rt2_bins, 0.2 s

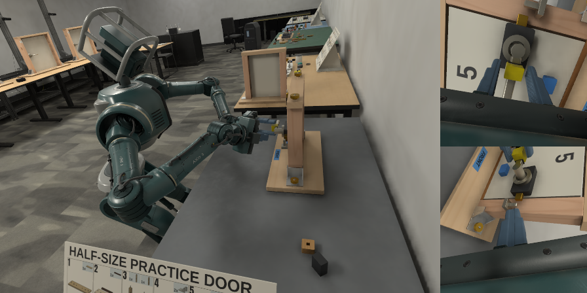R 511 -235 956, 69 55 -47, 37 29 88, 0. L 574 -84 914, 83 -56 0, 0 0 -100, 40. Base. Camera 377 -1032 1378, -2 88 -48, 99 -5 -14

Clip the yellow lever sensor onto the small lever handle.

0 128 128 128 128 128 128 254 123 122 128 128 128 128 163 128 128 128
